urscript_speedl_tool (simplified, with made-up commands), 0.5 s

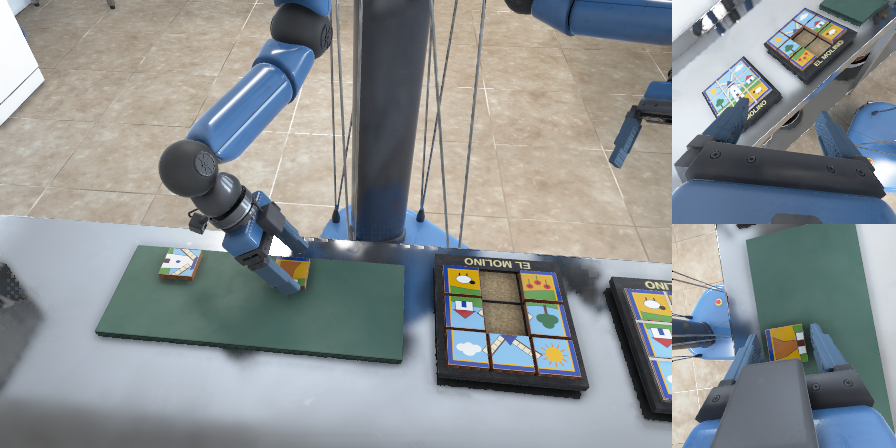R -76 607 488, 55 83 -6, -11 0 -99, 72. L 467 487 578, -42 66 -63, -55 37 75, 94. Base. Camera 642, -1 73 69, 100 1 0

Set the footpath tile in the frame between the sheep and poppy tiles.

right: speedl(in_tool([-0.001, 0.000, 0.001, 0.00, 0.00, 0.00]), a=5)
right: rq_move(124)
left: speedl(in_tool([0.000, 0.000, 0.000, 0.00, 0.00, 0.00]), a=5)
left: rq_move(0)
set_base([0.000, 0.000, 0.000])
